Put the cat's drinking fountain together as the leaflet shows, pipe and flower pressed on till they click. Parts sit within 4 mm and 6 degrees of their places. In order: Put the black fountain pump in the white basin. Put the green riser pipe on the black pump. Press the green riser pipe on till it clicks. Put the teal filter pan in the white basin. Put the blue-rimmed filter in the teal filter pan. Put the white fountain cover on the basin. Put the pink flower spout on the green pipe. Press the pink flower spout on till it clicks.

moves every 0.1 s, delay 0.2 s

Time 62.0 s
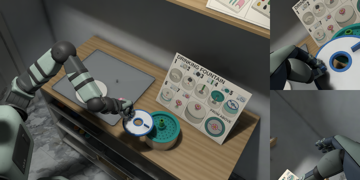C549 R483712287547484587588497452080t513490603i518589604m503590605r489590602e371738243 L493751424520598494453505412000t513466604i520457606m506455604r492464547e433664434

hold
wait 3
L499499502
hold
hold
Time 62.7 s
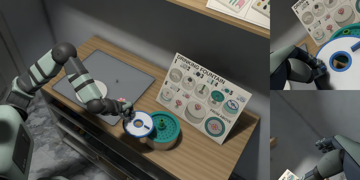C549 R483712287547484587588497452080t513490603i518589604m503590605r489590602e371738243 L493751423520598494453504412000t513466604i520457606m506455604r492463547e433664434

hold
L509499504
L521500508500501500500
L531501510
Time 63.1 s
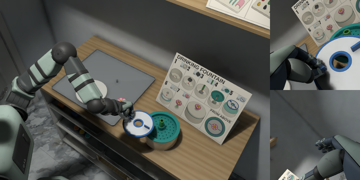C549 R482712287547484587588497452080t513490603i518589604m503590605r489590602e371738243 L494751423520598494453504412000t513466604i520457606m506455604r492463547e433664434

L537500512
L539499512500501500500
L538499512
L531500509501501499500
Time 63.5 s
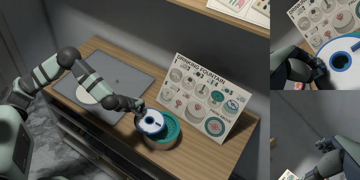C549 R483712287547484587588497452080t513490603i518589604m503590605r489590602e371738243 L508752428519598494452504412000t513466604i520457606m506455604r492463547e437669432

L521502507
L511506504
L504512503
L500516502
